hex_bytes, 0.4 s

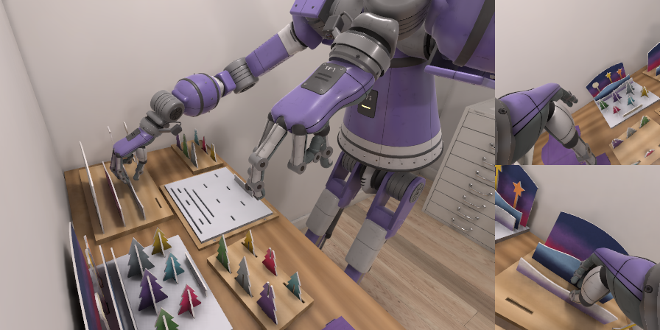R -313 460 684, -12 99 -7, -84 -14 -52, 13, tips 15 33 124, 23 61 126, 6 61 125, -10 40 66. L 65 201 319, 0 100 0, 84 0 54, 96, tips 15 12 123, 23 -106 124, 6 -106 125, -10 -41 66. Base. Camera 1337, 1 52 86, 100 -3 0

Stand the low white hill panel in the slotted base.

8027C89178028067E4DBF800800800800800800800800800800800800800800800800800800000800800800800800800800800800800800800800800800
